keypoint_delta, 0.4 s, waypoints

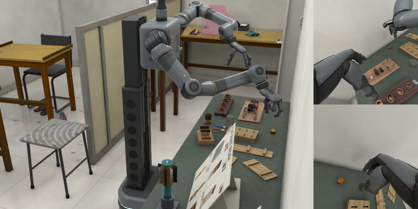R 583 744 1608, -1 100 0, 69 0 -73, 39, tips 17 19 124, 26 75 125, 6 75 125, -13 40 67. L 482 600 1994, -7 99 -14, -89 0 45, 96, tips 17 13 122, 29 -106 123, 6 -107 125, -18 -107 121. Base. Camera 885, -1 39 92, 100 1 0

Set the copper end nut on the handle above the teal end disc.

R537539534500501492505500510t500500500i500500500m500500500r500500501 L500500500500500500500500500 B500500500
